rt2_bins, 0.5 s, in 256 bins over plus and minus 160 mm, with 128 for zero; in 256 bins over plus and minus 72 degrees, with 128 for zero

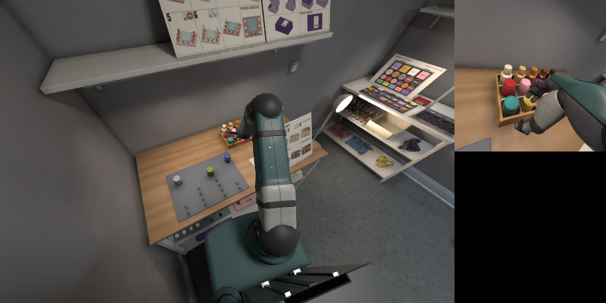R 683 -94 110, 20 25 -95, 83 -56 2, 52, tips 15 13 125, 24 80 126, 6 80 126. Base. Head -16 51. Camera 13 152 859, 60 -17 -78, -27 -96 0

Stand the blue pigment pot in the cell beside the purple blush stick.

0 58 185 138 127 131 140 118 128 128 128 128 128 128 128 128 128 128 128 128 128 128
